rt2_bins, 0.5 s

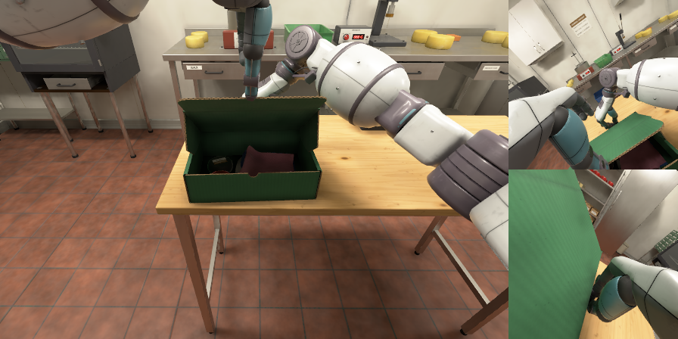R 898 -12 63, 0 0 -100, 1 100 0, 0, tips 21 50 153, 30 65 154, 6 64 154. L 720 4 287, 21 0 -98, -98 0 -21, 93, tips 21 -1 153, 30 -115 155, 6 -115 154. Base. Head 0 37. Camera 262 0 415, 80 0 -61, 0 -100 0

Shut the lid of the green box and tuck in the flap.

0 128 128 128 128 128 128 255 128 128 128 128 128 128 128 128 128 122 128 115 128 123 128 55 128 128 128 128 128 128 128 128 128 128 128 128 128 128
